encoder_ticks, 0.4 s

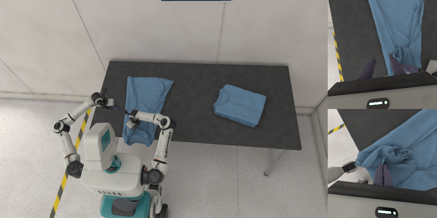R joints 106 11 -120 88 -73 52 15, 490 18 841, 9 20 -97, 81 -58 -5, 3. L joints 92 38 -79 88 -93 85 51, 576 158 971, 26 -18 -95, -1 -98 18, 51. Torso joints 315. Base. Camera -326 -461 2553, 50 14 -86, 11 -99 -9
3250,2175,688,3047,1222,2644,2214,3,3099,2478,1144,3045,985,3011,2624,51,315,0,0,2048

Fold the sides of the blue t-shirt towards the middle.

3251,2175,688,3049,1221,2643,2215,26,3099,2478,1145,3045,985,3011,2624,51,315,0,0,2048
